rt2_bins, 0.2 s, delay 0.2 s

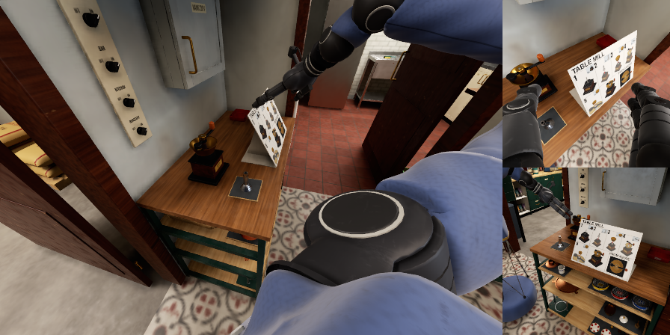R 493 -604 359, 71 -20 -68, -25 -97 2, 152, tips 0 -92 177, 15 90 178, -15 90 178. Base. Head -46 40. Camera 110 -68 577, 53 -55 -64, -72 -70 0

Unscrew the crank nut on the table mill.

0 128 128 128 128 128 128 0 128 128 128 128 128 128 128 128 128 93 94 148 128 128
